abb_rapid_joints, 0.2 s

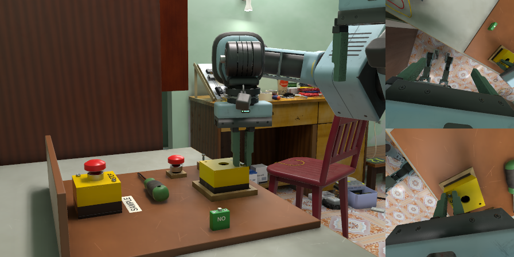R joints -12 97 52 137 98 -91 -7, 349 -354 87, 0 0 -100, 86 -51 0, 14. L joints 149 1 -75 94 117 -102 99, 359 -69 275, 0 0 -100, 0 -100 0, 110. Torso joints 302. Base. Camera 936 244 312, -60 -78 -19, -79 61 -1
T_ROB_R: MoveAbsJ [-12.2,96.7,52.3,137.4,97.8,-90.7,-7.0], vmax, fine, tool0;
T_ROB_R: g_MoveTo 13.7;
T_ROB_L: MoveAbsJ [149.1,1.1,-75.4,93.9,116.9,-101.9,98.9], vmax, fine, tool0;
T_ROB_L: g_MoveTo 110.0;
Set_torso [302.3];
Set_base [0.0,0.0,0.0];

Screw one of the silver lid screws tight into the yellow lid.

T_ROB_R: MoveAbsJ [-17.6,96.3,58.0,137.3,97.6,-91.5,-34.9], vmax, fine, tool0;
Set_base [-0.1,0.0,0.0];
